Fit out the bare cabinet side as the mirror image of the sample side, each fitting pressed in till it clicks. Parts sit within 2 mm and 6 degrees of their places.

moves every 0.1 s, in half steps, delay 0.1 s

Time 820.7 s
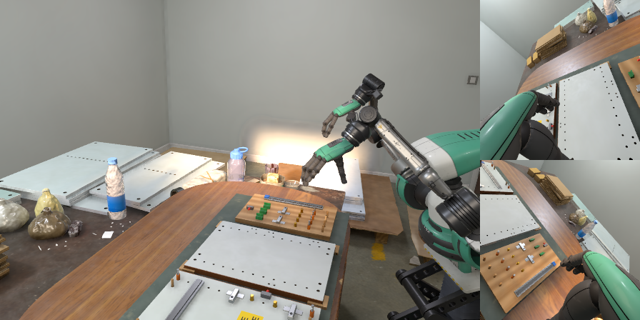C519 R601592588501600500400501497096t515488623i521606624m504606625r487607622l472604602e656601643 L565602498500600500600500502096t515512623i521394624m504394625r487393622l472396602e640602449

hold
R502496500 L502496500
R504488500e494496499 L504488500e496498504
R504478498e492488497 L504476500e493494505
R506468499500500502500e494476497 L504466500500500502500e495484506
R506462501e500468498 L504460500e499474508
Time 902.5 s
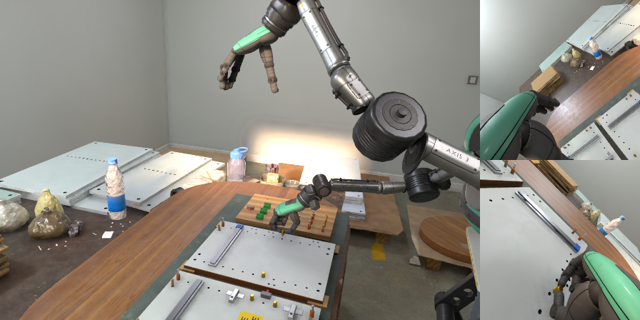C519 R541664526493600502402493519000t518535606i519556608m507544568r490541560l479541554e652617524 L507529463500600501590500455096t515512623i521394624m504394625r487393622l472396602e563538400

hold
hold
hold
R498506500498500500500
R498514500496500500500
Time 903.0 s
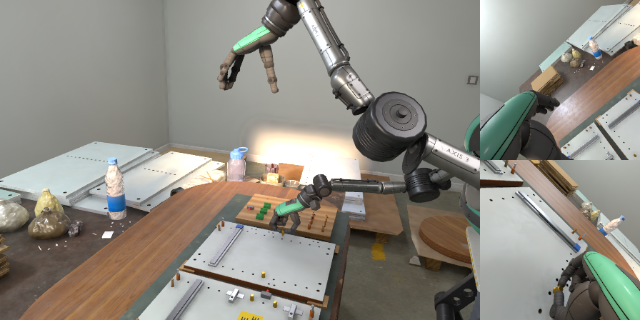C519 R541665526493600501402493519000t518535606i519556608m507544568r490541560l479541554e652617524 L507529463500600501590500455096t515512623i521394624m504394625r487393622l472396602e563538400

R498514500
R500508500
R500506498
R500506498
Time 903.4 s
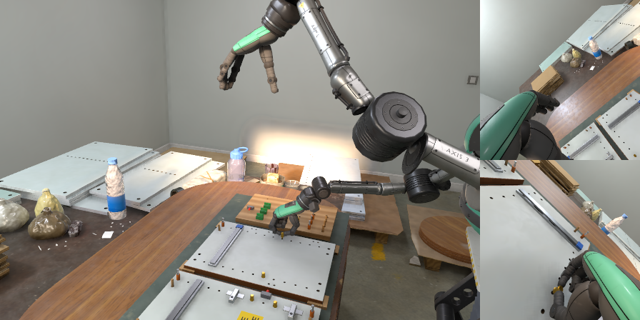C519 R540667526493600500402493519000t518535606i519556608m507544568r490541560l479541554e652617524 L507529463500600501590500455096t515512623i521394624m504394625r487393622l472396602e563538400

hold
hold
hold
R502508500
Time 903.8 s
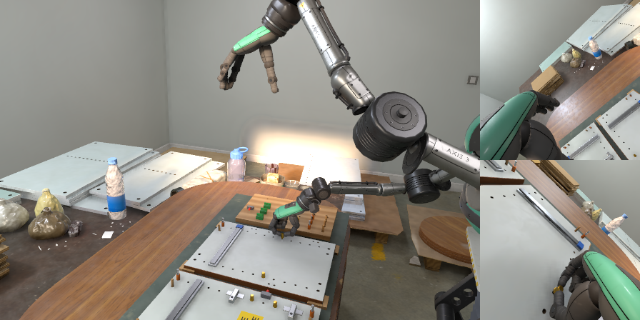C519 R540667526493600500402493519000t518535606i519556608m507544568r490541560l479541554e652617523 L507529463500600501590500455096t515512623i521394624m504394625r487393622l472396602e563538400

R502516500
R504522500
R504522500
R506528501t500501500i501496498
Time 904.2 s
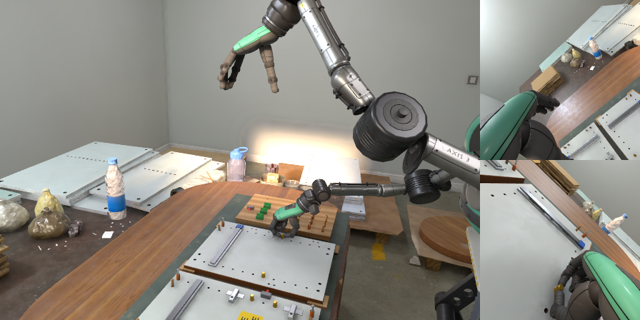C519 R540669526492600500402492519000t518535605i519556608m507544568r490541560l479541554e652618523 L507529463500600501590500455096t515512623i521394624m504394625r487393622l472396602e563538400

R508532501t500502501
R508532501m500500499r500500499
R508534499t500502501i500495499m500500498l500500499
Rt500503500r500501498
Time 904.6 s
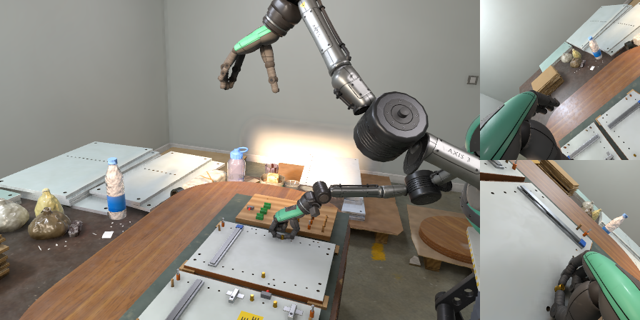C519 R541670526491600500402491519000t517536604i519557606m507544567r490541559l479541554e652618523 L508529463500600501590501455096t515512623i521394624m504394625r487393622l472396602e563538400

Rm500501498l500500498
Ri501494500
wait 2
R504522500
R502512500
